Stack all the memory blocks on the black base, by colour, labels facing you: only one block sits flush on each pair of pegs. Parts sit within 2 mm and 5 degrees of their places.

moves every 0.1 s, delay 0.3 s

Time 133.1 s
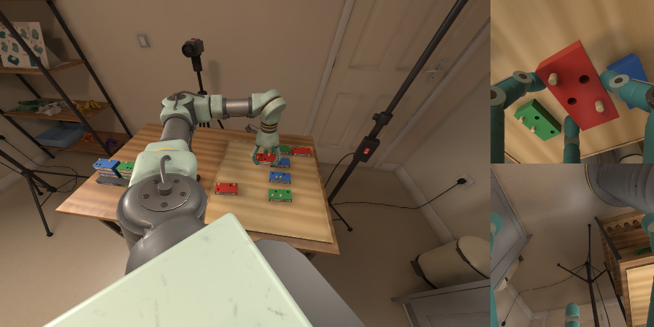C545 R595571222500600500442500582142t500418647i571541647m429541647e620535161 L517618375501600500511500599058t500540646i531481647m469481646e447560365 E555545

L420496483499501501500
L421498484
L420498484499502500500
L420499484e450479436
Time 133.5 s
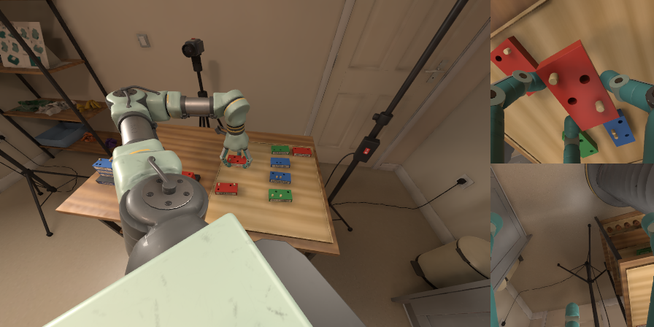C545 R595570222500600500442500582142t500418647i571541647m429541647e620535161 L489616370501600501512499599058t500540646i531482646m469482646e420551352 E555545

L421500484500501500500e457482435
L430502485e468486443
L441503487e477490453
L456504490500501501500
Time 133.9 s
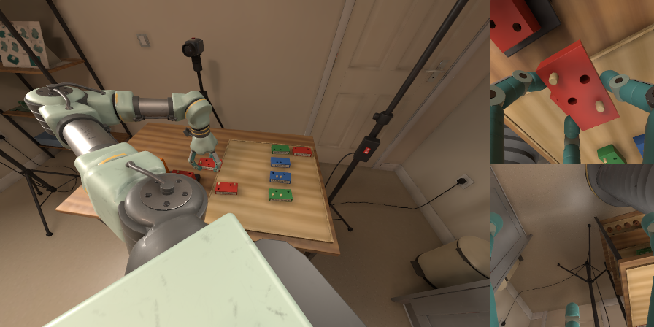C545 R595570222500600500442500582142t500418647i571541647m429541647e621535161 L460616364501600500514500599058t500540646i531482646m469482646e399542331 E555545

L468503493
L482502496
hold
hold
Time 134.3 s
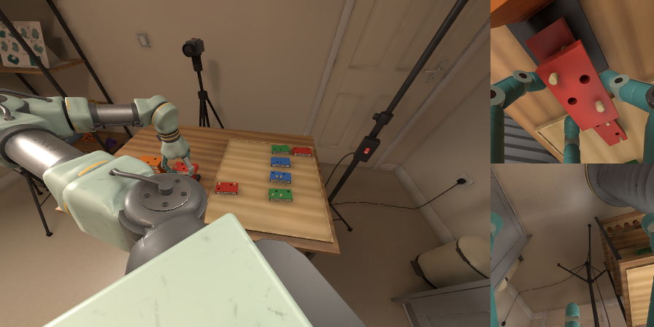C545 R595570222500600500442500582142t500418647i571541647m429541647e621535161 L438617360501600500514500599058t500540646i531482646m469482646e390539313 E555545

hold
hold
hold
hold
hold
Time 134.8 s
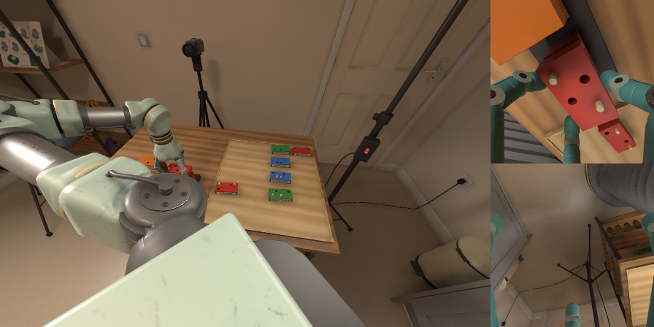C545 R595570222500600500442500582142t500418647i571541647m429541647e621535161 L434618359500600500515500599058t500540646i531482646m469482646e388538310 E555545

hold
L501500498500500499500
L501502498
L500504498501499498500
L499505498
L499505498
L499505498500500500500
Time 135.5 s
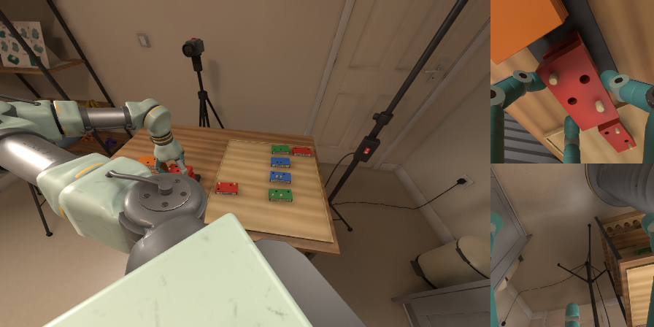C545 R595570222500600500442500582142t500418647i571541647m429541647e621535161 L434619359501600500515500599058t500540646i531482646m469482646e388538310 E555545

L500505499
L500504499
hold
hold
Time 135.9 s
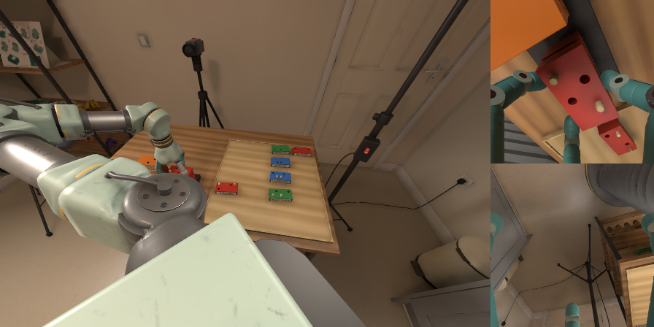C545 R595570222500600500442500582142t500418647i571541647m429541647e621535161 L434621359502600500514500599058t500540646i531482646m469482646e388540309 E555545

L499499499
L498499499
hold
hold
hold
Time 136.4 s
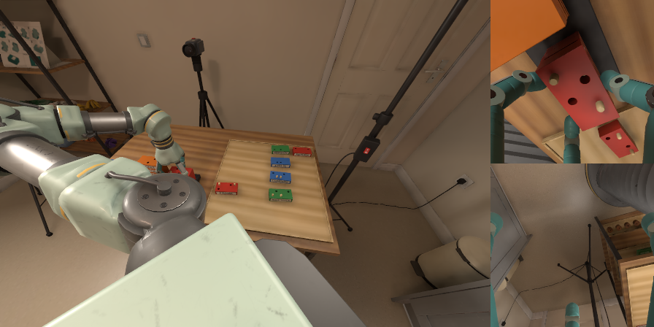C545 R595570222500600500442500582142t500418647i571541647m429541647e621535161 L434622359502600500514500599058t500540646i531482646m469482646e388540310 E555545

Lt500495499i499503500m500503500
L499500499t500498500i500501500m500501500
Lt500501500i501500500m499500500
L500497499t500502500i502499500m498499500
L501486500t500503500i504498500m497498500
L504475500t500504500i504498500m496498500
L518468500t500509500i511494500m489494500
L536470500t500507500e510497522
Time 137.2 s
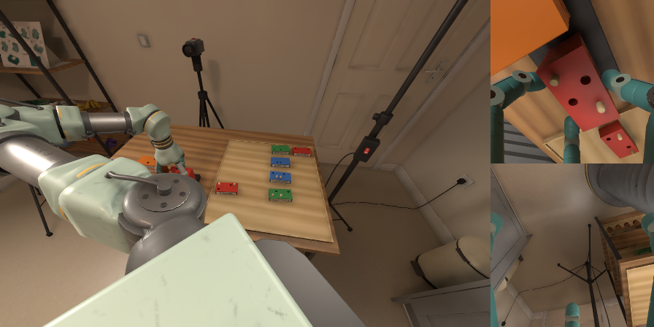C545 R595570222500600500442500582142t500418647i571541647m429541647e621535161 L434622359502600500514500599061t500542647i532481646m468481646e388540309 E555545

L556479502
L569491504m497498500
L576500504
L578505504500500500500
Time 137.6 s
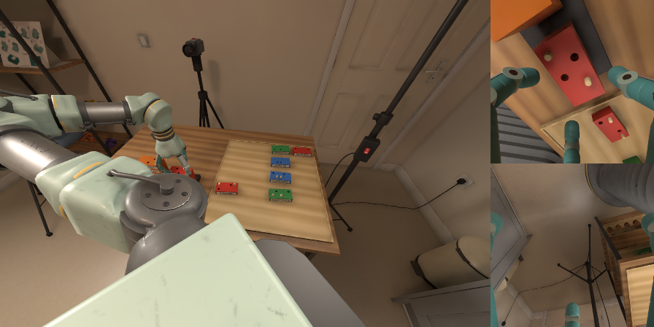C545 R595570222500600500442500582142t500418647i571541647m429541647e621535162 L439613359502600500514499599080t500550647i541476646m459476646e390537312 E555545

L578508503
L577510503500500500500
L577511503
L577512504
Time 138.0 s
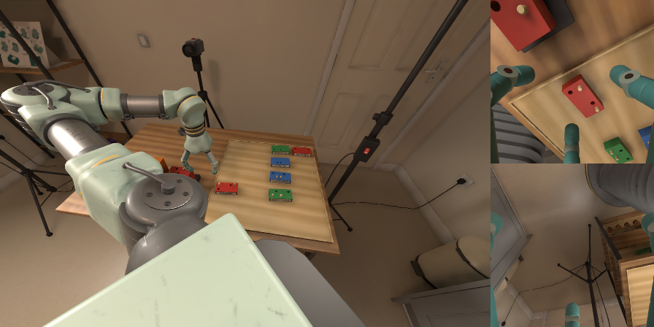C545 R595570222500600500442500582142t500418647i571541647m429541647e621535161 L465612361501600500514500599085t500551647i543475646m457474646e401541333 E555545

L577513504500500500500
L576515504
L575516503e579527530
L574517503501501500500
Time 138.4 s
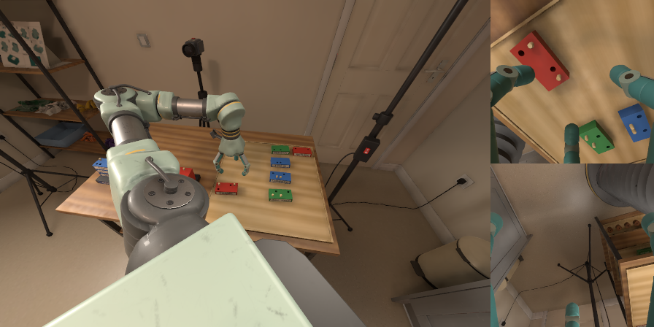C545 R595570222500600500442500582142t500418647i571541647m429541647e621535161 L492616363501600500514500599085t500551647i543475646m457474646e422551354 E555545

L566516502
L555515502
L540513501
L527511501
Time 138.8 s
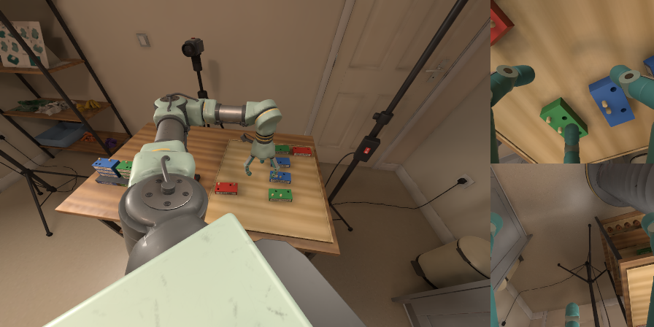C545 R595570222500600500442500582142t500418647i571541647m429541647e620535161 L519622364500600499514501599085t500551647i543475646m457474646e449561366 E555545

L515506500
hold
hold
hold
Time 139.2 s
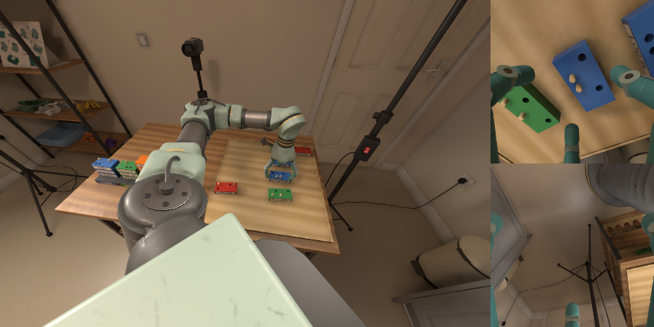C545 R595570222500600500442500582142t500418647i571541647m429541647e620535161 L536627365500600500515500599085t500551647i543475646m457474646e465566368 E555545

hold
hold
hold
L498499500
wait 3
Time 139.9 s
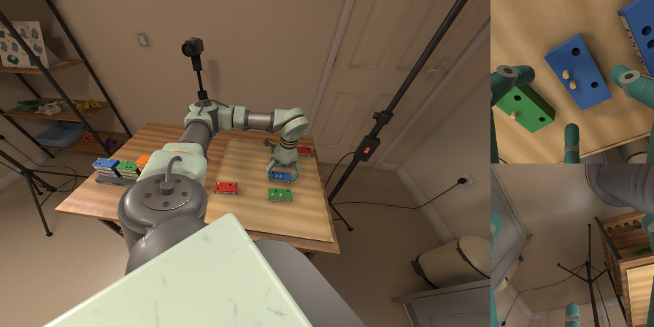C545 R595570222500600500442500582142t500418647i571541647m429541647e620535161 L538628365500600500515500599085t500551647i543475646m457474646e467567368 E555545

L500509499500499501500t500496500i497502500m503502500
L500518499i496503500m504503500
L500523498t500497500i498501500m502502500
L500519499t500497500i496502500m504503500
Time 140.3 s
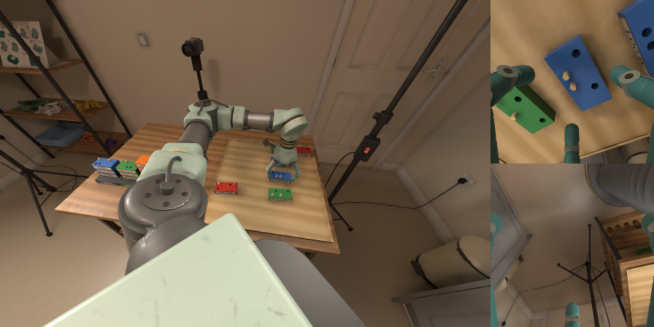C545 R595570222500600500442500582142t500418647i571541647m429541647e620535161 L538628366501600500515500599085t500551647i543475646m457474646e467567368 E555545

L499511499t500499500i500500501m500500501
L499505499t500501500
L499500499t500501500i501499500m499499500
hold
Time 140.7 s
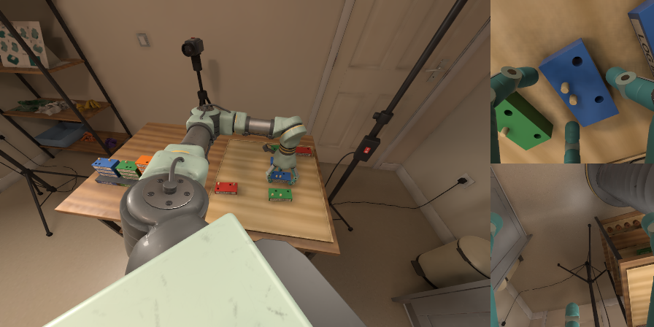C545 R595570222500600500442500582142t500418647i571541647m429541647e620535161 L538635365499600500514500599075t500546647i540477646m461477646e468570367 E555545

hold
Lt500492500i493504500m507504500
L499499499t500488500i490506500m510506500
Lt500492500i493504500m506504500
L499497499t500497499i496503499m504503499
L495492499t500496499i497503499m504503499
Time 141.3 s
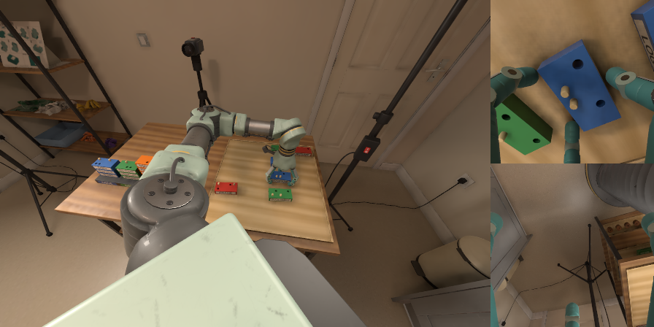C545 R595570222500600500442500582142t500418647i571541647m429541647e620535161 L538636365500600500514500599074t500545647i539477647m461477647e468571367 E555545

L488485500t500494499i495504499m505504499
L476478500t500493499i496504499
L463474500
L447470501
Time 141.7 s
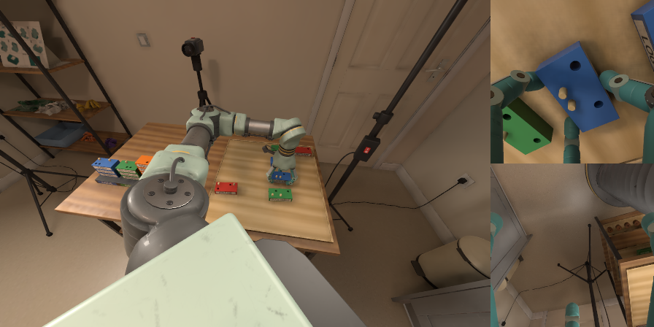C545 R595570222500600500442500582142t500418647i571541647m429541647e620535161 L537636365500600500514500599061t500540647i532480646m468481646e467570367 E555545

L436468501t500494499i498505500m501504500
L429469502
L426471501
L425473501
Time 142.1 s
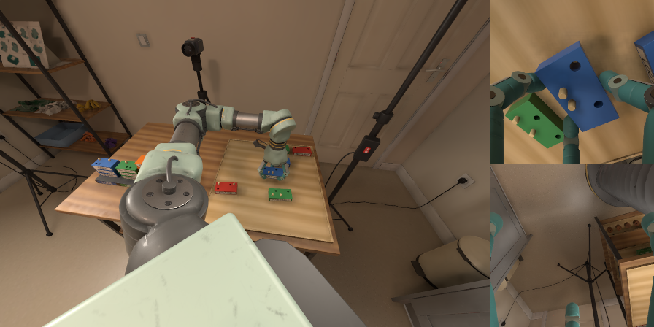C545 R595570222500600500442500582142t500418647i571541647m429541647e620535161 L526628366500600500514500599058t500539647i531481646m470481646e455565367 E555545

L425474501
L425475501i499505499m501505499
L425476502
L424478501
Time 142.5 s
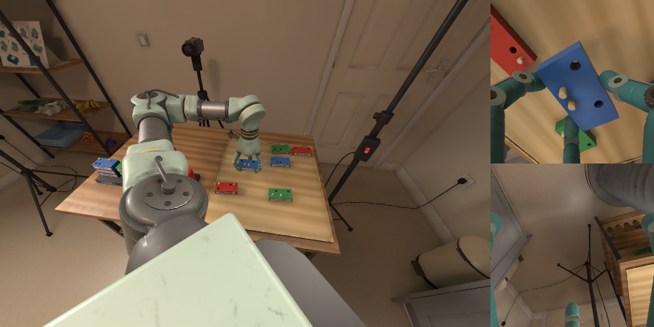C545 R595569222500600500442500582142t500418647i571541647m429541647e620535161 L500617367500600500514500599058t500539647i531481647m469481647e430555359 E555545

L423480501
L423481501e457478444
L423482501
L423484501
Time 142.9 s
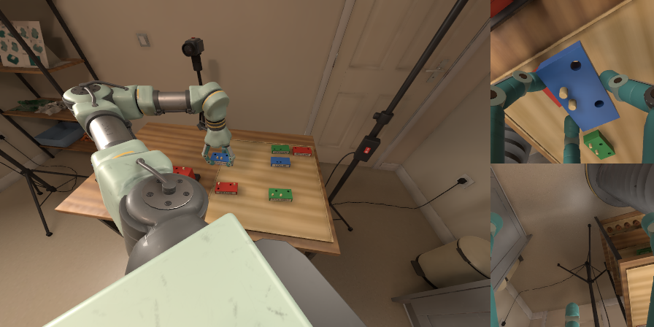C545 R595570222500600500442500582142t500418647i571541647m429541647e620535161 L473609367500600500514500599058t500539647i531481647m469482646e408545342 E555545

L422486501
L422488501e482486455
L422489501e486489460
L422491502e490492467
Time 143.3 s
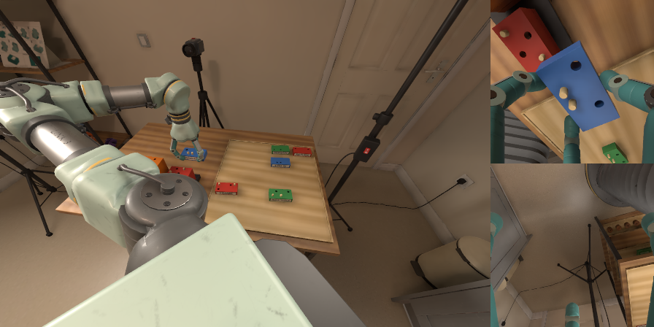C545 R595570222500600500442500582142t500418647i571541647m429541647e621535161 L446604368500600500514500599058t500540647i531481647m469482646e394537321 E555545

L422493502e493492473
L421496501e495495480
L421499501
L421503501
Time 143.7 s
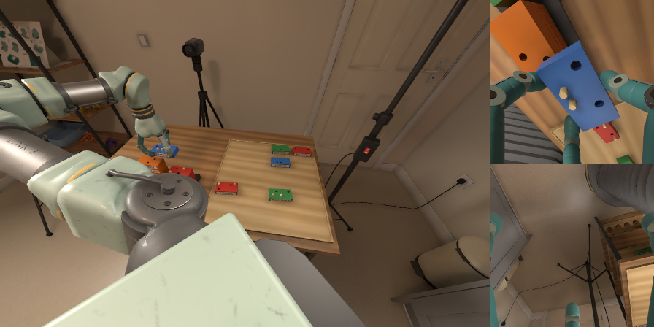C545 R595570222500600500442500582142t500418647i571541647m429541647e621535161 L418601369500600500514500599058t500540647i531481647m469482646e388533306 E555545

L422507501
L423512501
L426516501e501518515
L435519501e502523520
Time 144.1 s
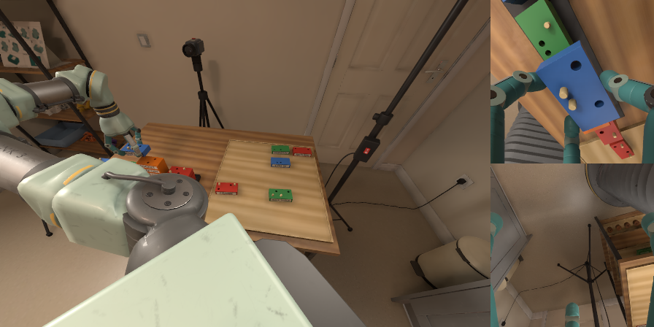C545 R596570222500600500442500582142t500418647i571541647m429541647e621535161 L390601370500600500514500599058t500540647i531481647m469482646e387532301 E555545

L446521501
L462519501
L474515500
L487509500
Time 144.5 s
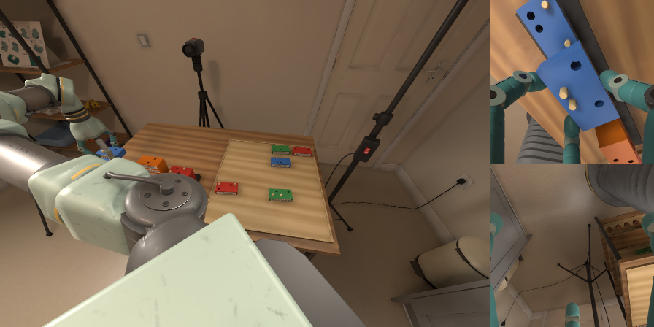C545 R596570222500600500442500582142t500418647i571541647m429541647e621535161 L364606371500600500514500599058t500540647i531481647m469482646e387537305 E555545

hold
Li500504499m500504499
hold
hold
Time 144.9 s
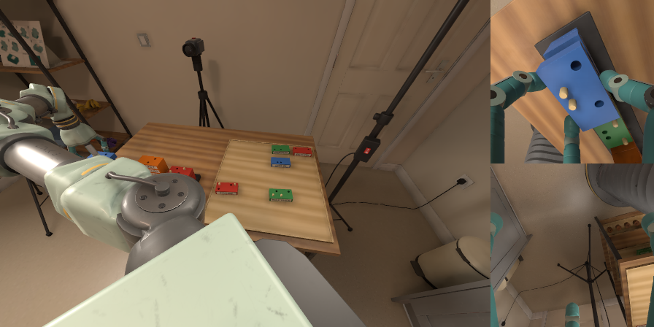C545 R596570222500600500442500582142t500418647i571541647m429541647e621535161 L353612371500600500514500599058t500540647i531481647m469482646e389543312 E555545

hold
hold
L500499498500501500500
L499501498501502499500
L499503498
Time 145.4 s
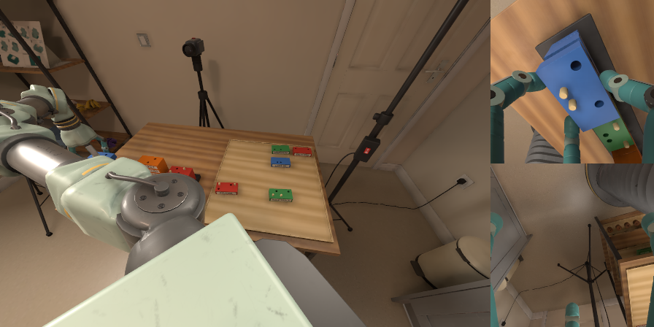C545 R596570222500600500442500582142t500418647i571541647m429541647e621535161 L352613371500600500514500599058t500539647i531481646m469482646e389543312 E555545

L499504499
L499505499
L500505499
L500505499
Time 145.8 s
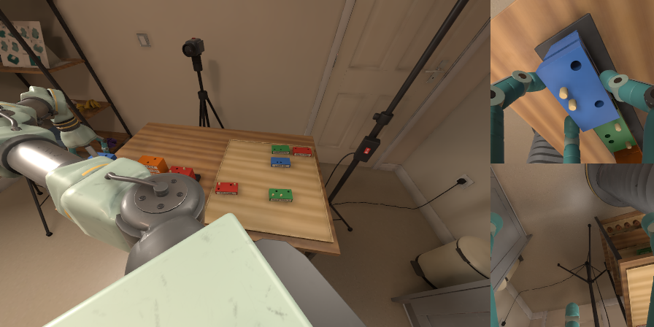C545 R596570222500600500442500582142t500418647i571541647m429541647e621535161 L352614371500600501516499599058t500539647i531481646m469482646e389544312 E555545

L500503498
hold
hold
hold
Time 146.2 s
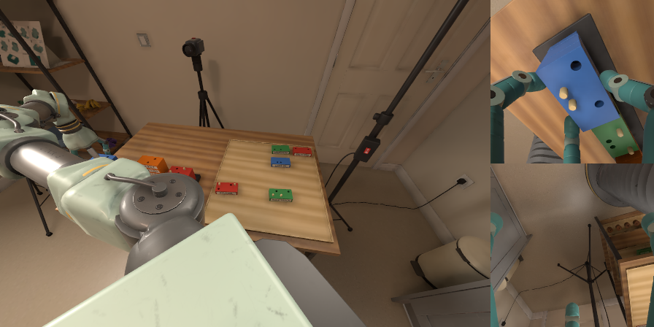C545 R596570222500600500442500582142t500418647i571541647m429541647e621535161 L352616371500600501516499599058t500539647i531481646m469482646e389546312 E555545

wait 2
L499499499t500497499i500502500m500502500
L499500499t500501500i500500501m501500500
Lt500501500i501499500m499499500
L500497499t500502500i503499500m497499500
L503487499t500503500i504498500m496498500
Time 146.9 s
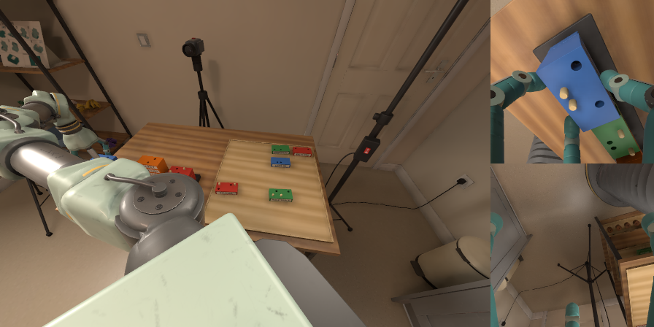C545 R596570222500600500442500582142t500418647i571541647m429541647e621535161 L352616371500600501516499599059t500540647i531481646m469482646e389546312 E555545

L508475498t500507500i508496500m492496500
L521467495t500509500i510495500m489494501
L537465492500499500500e495472472
L554471489
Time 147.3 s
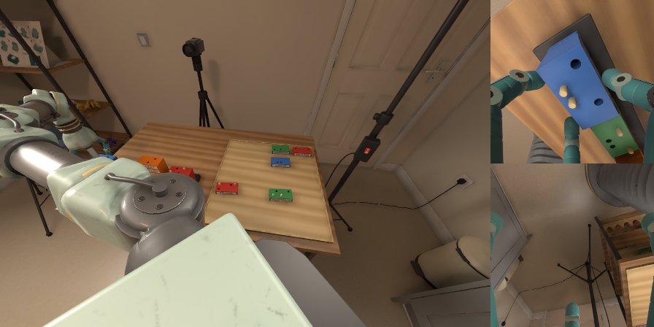C545 R596570222500600500442500582142t500418647i571541647m429541647e621535161 L353615371500600501516499599066t500543647i534479647m466480646e389545312 E555545

L566477488500499499500
L573486487500499499500
L576491487500498499500i501499500e497492480
L576497486
